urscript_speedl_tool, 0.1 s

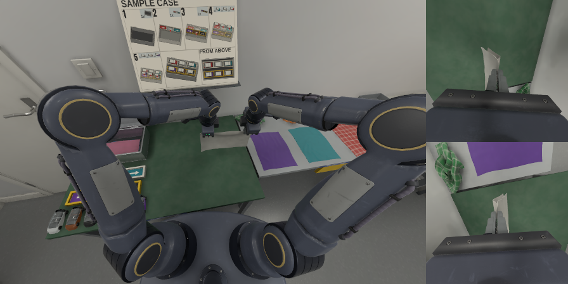R 156 502 455, -2 96 28, 6 28 -96, 2. L -24 503 445, -2 96 29, -6 -29 96, 2. Base. Head 0 52. Camera 706, 0 79 61, 100 0 0

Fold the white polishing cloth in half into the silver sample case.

speedl(in_tool([-0.015, 0.043, -0.058, -0.08, 0.02, 0.08]), a=5) # right
rq_move(253) # right
speedl(in_tool([0.018, -0.032, -0.060, 0.06, -0.02, 0.09]), a=5) # left
rq_move(255) # left
set_base([0.000, 0.000, 0.00])
set_head([0.00, 0.00])
